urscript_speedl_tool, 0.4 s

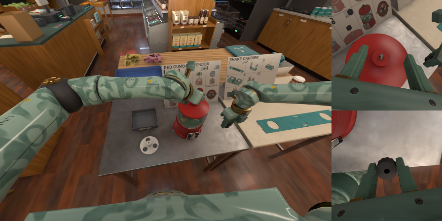R 312 482 306, 0 100 -1, 95 0 30, 31. L 131 332 365, 53 64 55, 73 -1 -69, 60. Base. Camera 634, 0 77 64, 100 0 0

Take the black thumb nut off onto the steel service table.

speedl(in_tool([-0.013, 0.016, 0.224, 0.00, -0.01, 0.10]), a=5) # right
rq_move(206) # right
speedl(in_tool([-0.001, 0.003, 0.001, 0.01, 0.00, 0.01]), a=5) # left
rq_move(116) # left
set_base([0.000, 0.000, 0.000])
